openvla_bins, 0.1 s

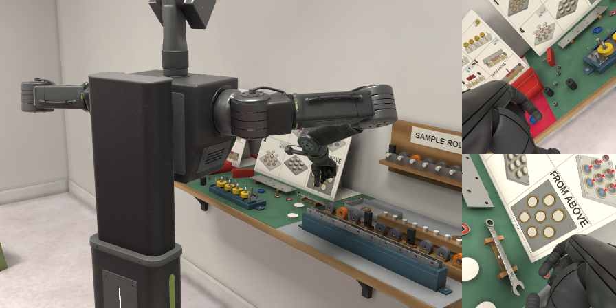R 278 98 1754, 6 97 23, 46 -23 86, 13, tips 14 20 91, 14 56 91, 6 36 62, -8 33 55, -18 33 50. L -251 -27 1934, 0 96 26, -79 16 -60, 25, tips 13 -13 105, 13 -65 105, 6 -36 62, -8 -34 56, -18 -32 50. Base. Camera 640, 1 -96 -27

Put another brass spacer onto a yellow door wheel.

144 130 139 127 129 127 36 128 130 128 128 126 127 128 128 128 128 127 127 127 128 127 128 128 128 128 128 128 78 128 128 128 128 128 128 128 128 128 128 128 128 128 128 128 128 128 128
